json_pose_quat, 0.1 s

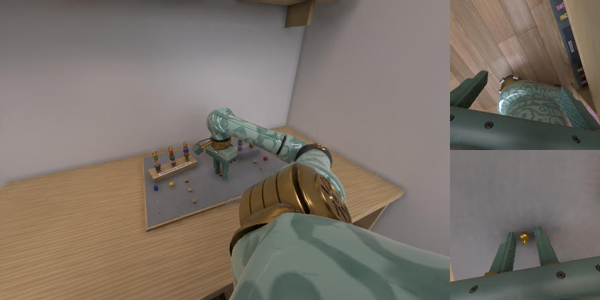R 295 -568 874, 1 -1 -100, 88 -48 1, 30. L 384 147 582, 0 0 -100, 0 -100 0, 110. Base. Head -74 32. Camera 138 -86 1289, 24 -82 -53, -96 -28 0
{"right": {"position": [0.295, -0.568, 0.874], "rotation": [0.004, 0.860, 0.510, 0.000], "gripper": 0.030}, "left": {"position": [0.384, 0.147, 0.582], "rotation": [0.000, 1.000, 0.000, 0.000], "gripper": 0.110}, "base": [0.000, 0.000, 0.000], "head": [-1.283, 0.553]}

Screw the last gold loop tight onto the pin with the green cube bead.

{"right": {"position": [0.296, -0.568, 0.873], "rotation": [0.005, 0.861, 0.509, 0.000], "gripper": 0.000}, "head": [-1.281, 0.554]}
